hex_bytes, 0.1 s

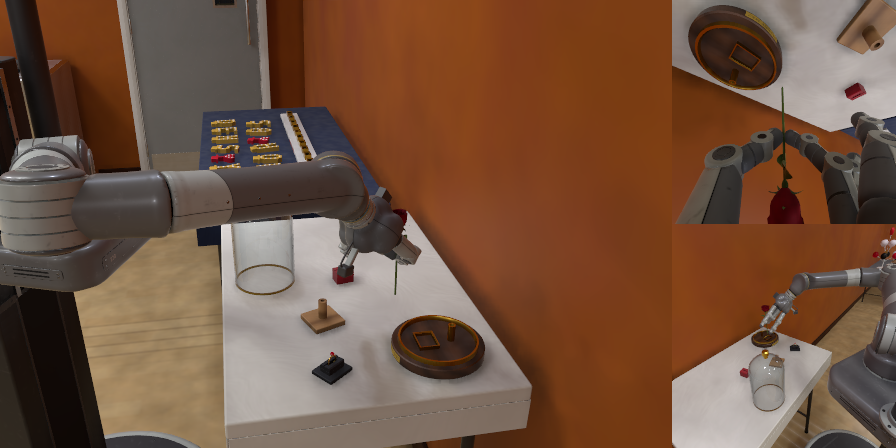R 112 533 1011, 41 72 55, -77 -4 63, 0, tips 0 -13 175, 30 96 176, 0 10 177, -30 102 174. Camera 725, 0 42 91, 100 0 0

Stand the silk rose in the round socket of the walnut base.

79E70C82781180D81DFFF800800800800800800800800800800800800
